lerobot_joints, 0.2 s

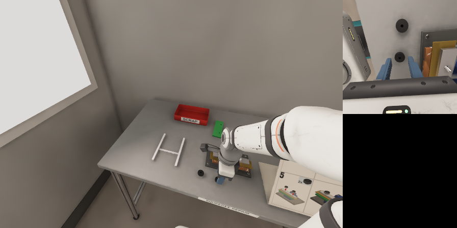R joints -8 -4 142 0 42 -79, 344 44 43, 0 1 -100, 100 -5 0, 38. Torso joints 395. Camera 8 170 590, 78 18 -60, 23 -97 0
{"j1.pos": -8.5, "j2.pos": -3.7, "j3.pos": 141.8, "j4.pos": 0.5, "j5.pos": 42.0, "j6.pos": -79.2, "grip.pos": 35, "t1.pos": 394.6}

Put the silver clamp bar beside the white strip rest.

{"j1.pos": -7.9, "j2.pos": -7.9, "j3.pos": 137.4, "j4.pos": 0.4, "j5.pos": 50.7, "j6.pos": -79.7, "grip.pos": 37, "t1.pos": 394.6}
